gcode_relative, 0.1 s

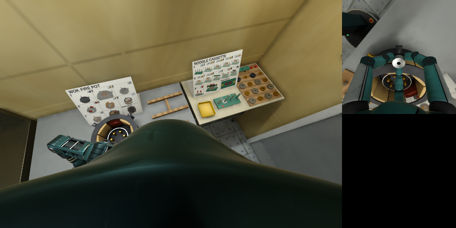R 140 450 133, 0 0 -100, 81 58 0, 28, tips 0 -22 152, 20 11 153, -19 11 153. Base. Camera 89 1 911, 41 -1 -91, -2 -100 0

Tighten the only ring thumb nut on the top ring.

G91 G1 X0.1 Y-0.5 Z0.1 A0.0 B-0.1 C-12.5 S10.1
M100 (thumb) 0.0 -5.6 -0.9
M100 (index) 3.5 2.0 -1.9
M100 (middle) -3.0 1.3 -1.8
